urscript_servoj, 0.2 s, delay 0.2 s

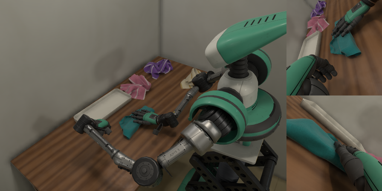R joints 57 11 -93 98 -10 -91 95, 461 83 755, 36 -3 -93, 93 -5 36, 28, tips 55 104 75, 26 140 101, 4 153 102, -18 145 98, -40 123 85. L joints 49 57 -31 81 98 -83 -67, 526 332 869, 2 -1 -100, -25 97 -1, 51, tips 14 -14 124, 20 -79 126, 4 -80 125, -13 -80 122, -28 -82 109. Torso joints 222. Base. Camera -70 814 1708, 46 -63 -62, -83 -56 -4
servoj([0.9992, 0.1877, -1.6260, 1.7103, -0.1684, -1.5881, 1.6520]) # right
rq_move(181) # right
set_thumb([0.055, 0.104, 0.075]) # right
set_index([0.026, 0.140, 0.101]) # right
set_middle([0.004, 0.153, 0.102]) # right
set_ring([-0.018, 0.145, 0.098]) # right
set_little([-0.040, 0.123, 0.085]) # right
servoj([0.8579, 1.0025, -0.5442, 1.4141, 1.7041, -1.4442, -1.1643]) # left
rq_move(120) # left
set_thumb([0.014, -0.014, 0.124]) # left
set_index([0.020, -0.079, 0.126]) # left
set_middle([0.004, -0.080, 0.125]) # left
set_ring([-0.013, -0.080, 0.122]) # left
set_little([-0.028, -0.082, 0.109]) # left
set_torso([0.222])
set_base([0.000, 0.000, 0.0000])

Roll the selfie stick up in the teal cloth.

servoj([0.9787, 0.1870, -1.6383, 1.7453, -0.1861, -1.6284, 1.6539]) # right
rq_move(174) # right
set_thumb([0.056, 0.103, 0.076]) # right
set_index([0.027, 0.144, 0.094]) # right
set_middle([0.004, 0.154, 0.102]) # right
set_ring([-0.017, 0.145, 0.097]) # right
set_thumb([0.014, -0.013, 0.124]) # left
set_index([0.021, -0.080, 0.125]) # left
set_middle([0.004, -0.080, 0.126]) # left
set_little([-0.027, -0.082, 0.109]) # left
